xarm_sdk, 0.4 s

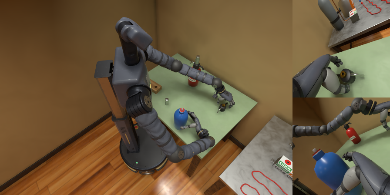R 346 -91 867, -87 47 -18, 46 88 9, 96, tips 15 -20 119, 21 111 121, 4 113 121, -13 114 117, -28 111 97. L 678 28 824, 0 0 -100, -88 48 0, 69, tips 15 -6 124, 24 -90 126, 6 -89 125, -10 -40 66, -21 -39 59. Base. Camera 140 -681 1933, -4 61 -79, 99 -5 -9
right.set_servo_cartesian([346.5, -91.2, 866.8, 153.8, -78.7, 178.2])
right.set_gripper_position(850)
right.move_thumb(15.2, -19.9, 119.1)
right.move_index(21.1, 111.1, 120.7)
right.move_middle(4.3, 112.6, 121.4)
right.move_ring(-12.5, 114.3, 117.5)
right.move_little(-27.9, 111.2, 97.2)
left.set_servo_cartesian([678.5, 27.9, 824.0, -179.9, 0.1, -118.6])
left.set_gripper_position(609)
left.move_thumb(15.0, -5.8, 124.5)
left.move_index(23.7, -89.7, 125.8)
left.move_middle(6.1, -89.3, 125.5)
left.move_ring(-9.6, -40.0, 65.6)
left.move_little(-21.1, -39.3, 59.3)
base.move(0.0, 0.0, 0.0)

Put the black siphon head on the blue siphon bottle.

right.set_servo_cartesian([319.3, -76.8, 860.9, 153.1, -78.6, 178.9])
right.move_thumb(15.2, -10.8, 123.4)
right.move_index(21.1, 100.3, 125.4)
right.move_middle(4.3, 100.6, 125.0)
right.move_ring(-12.5, 102.3, 121.5)
right.move_little(-27.9, 101.2, 104.2)
left.set_servo_cartesian([678.7, 27.9, 798.6, -179.8, 0.2, -118.6])
left.set_gripper_position(473)
left.move_thumb(15.0, -11.9, 124.5)
left.move_index(23.6, -83.9, 125.7)
left.move_middle(6.0, -82.5, 125.5)
left.move_ring(-9.6, -40.0, 66.6)
left.move_little(-21.1, -39.3, 60.3)
base.move(-0.2, 0.0, 0.0)
